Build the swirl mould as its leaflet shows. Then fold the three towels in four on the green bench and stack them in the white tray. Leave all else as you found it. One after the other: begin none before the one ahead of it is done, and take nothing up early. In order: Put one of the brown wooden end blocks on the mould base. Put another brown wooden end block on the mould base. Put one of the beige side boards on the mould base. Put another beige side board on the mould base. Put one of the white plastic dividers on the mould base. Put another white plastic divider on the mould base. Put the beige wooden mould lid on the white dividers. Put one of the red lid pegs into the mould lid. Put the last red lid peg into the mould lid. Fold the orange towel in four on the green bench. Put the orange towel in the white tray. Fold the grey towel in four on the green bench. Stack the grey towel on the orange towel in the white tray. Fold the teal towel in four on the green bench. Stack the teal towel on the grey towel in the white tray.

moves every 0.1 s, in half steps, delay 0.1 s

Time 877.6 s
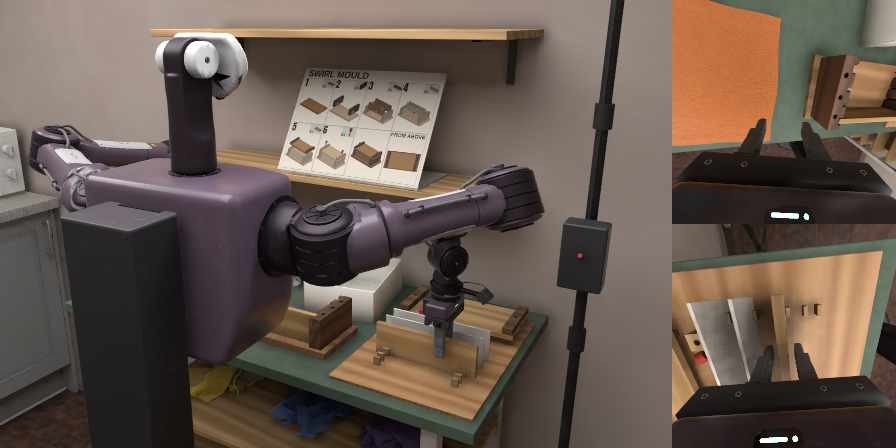C517 R556670553500600501449501414029e566566487 L411649625523596486583473451050e350564577

hold
hold
R499498497500500500471
hold
hold
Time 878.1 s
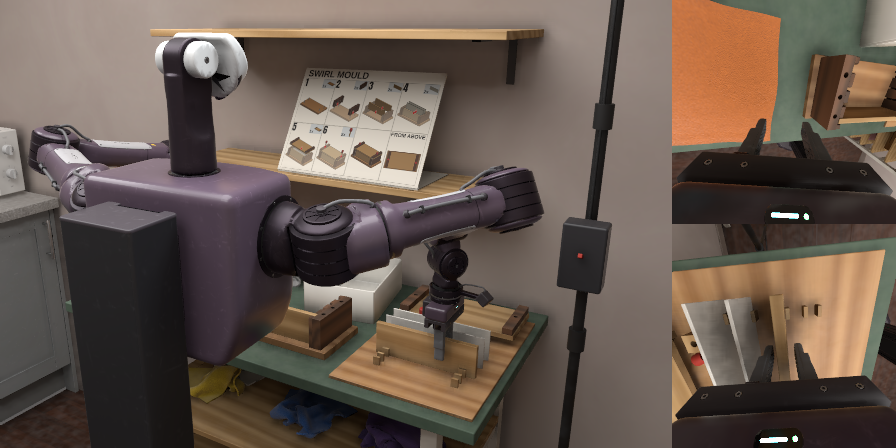C517 R556671553500600500449500414029e566567487 L411649625523596486583473451050e350564577

hold
hold
hold
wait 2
R501478498
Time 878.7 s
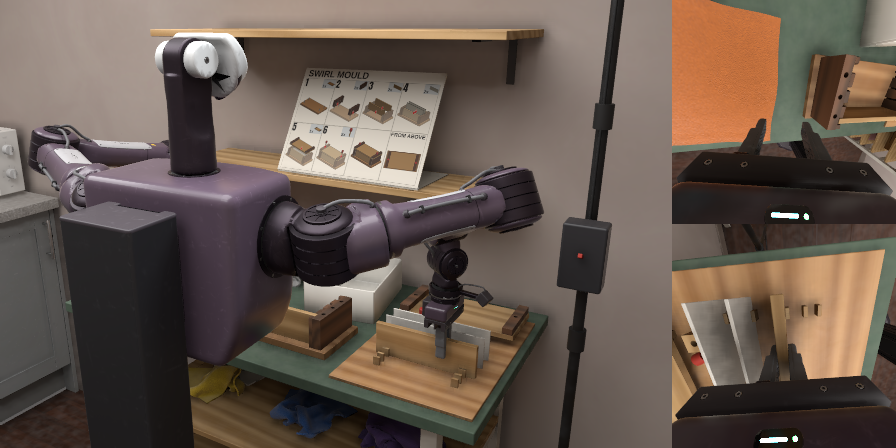C517 R555671553500600500449500414012e566566487 L411649625523596486583473451050e350564577

R501456498
R498432499
R496418498
R486416507
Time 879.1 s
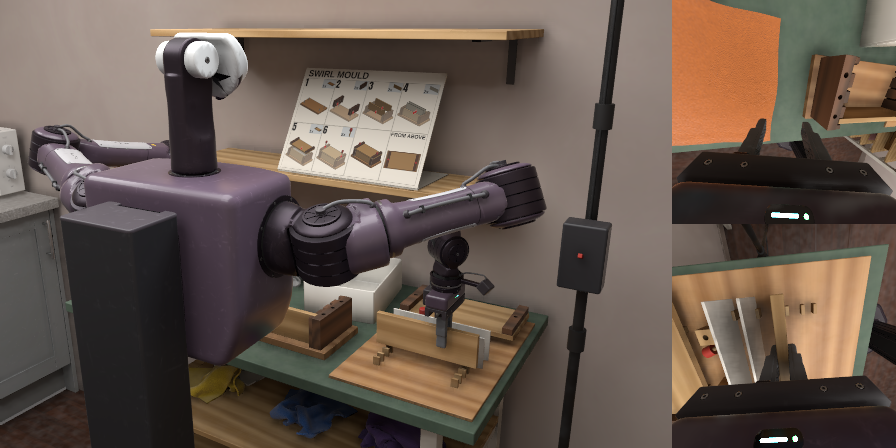C517 R556662553500600501449501414012e566563485 L411649625523596486583473451050e350564577

R471424516e486464518
R455440528
R442460538499500502500e473468552
R435480544e468472563
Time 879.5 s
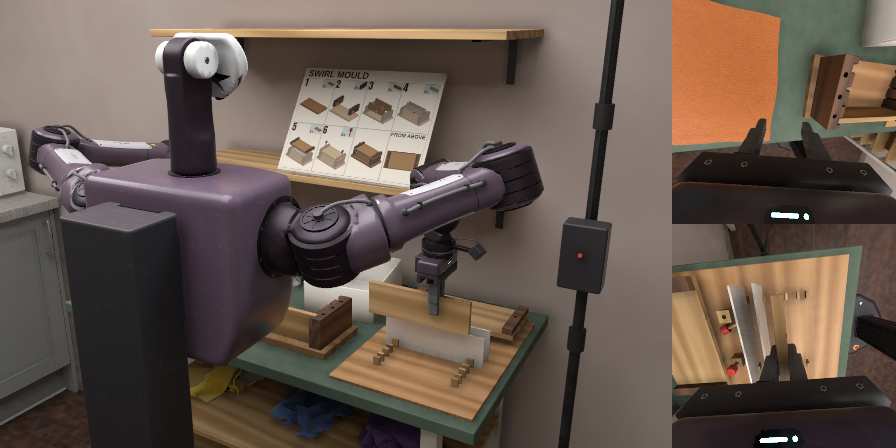C517 R550646557500600501449501414012e564556486 L411649625523596486583473451050e350564577

R433490549e467484566
R432496551e464494567
R434496550
R434494552
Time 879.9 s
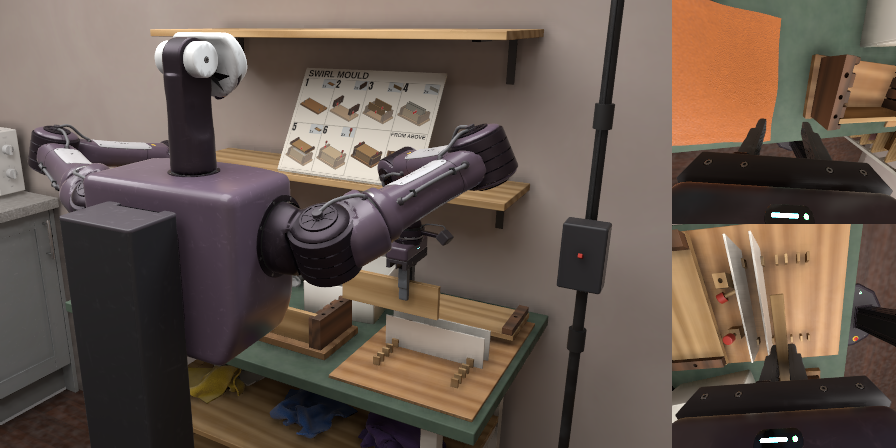C517 R536643566500600500449500414012e556551500 L411649625523596486583473451050e350564577

R434496552
R434498552
R434498550
R434496550e439502559
